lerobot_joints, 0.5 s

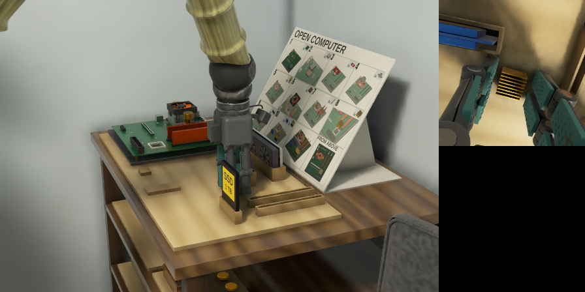R joints 143 20 2 112 -33 -34 51, 682 -330 36, 1 -1 -100, -55 -84 0, 42. Torso joints 589. Camera -215 -1077 544, 71 62 -35, 66 -76 -1
{"j1.pos": 143.2, "j2.pos": 19.8, "j3.pos": 2.4, "j4.pos": 112.1, "j5.pos": -32.8, "j6.pos": -33.9, "j7.pos": 51.0, "grip.pos": 37, "t1.pos": 589.1}

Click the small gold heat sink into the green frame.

{"j1.pos": 143.1, "j2.pos": 19.8, "j3.pos": 2.5, "j4.pos": 112.1, "j5.pos": -32.8, "j6.pos": -33.9, "j7.pos": 51.0, "grip.pos": 0, "t1.pos": 589.1}
